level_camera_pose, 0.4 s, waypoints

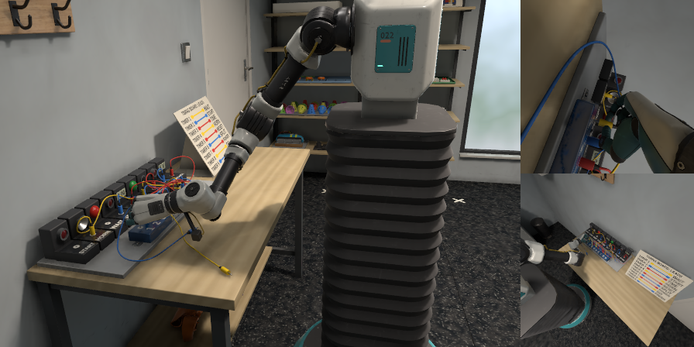R -370 516 1080, -60 42 68, -77 -7 -63, 1, tips 18 35 106, 20 57 108, 7 45 62, -10 43 55, -22 42 51. Base. Camera 1307, -1 34 94, 100 3 0
R407629520440542568423493437001t500500500i500500500m500500500r500500500l500500500 B500500500

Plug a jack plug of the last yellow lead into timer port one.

R408630520440542568423493437000t501512494i501488494l500500501
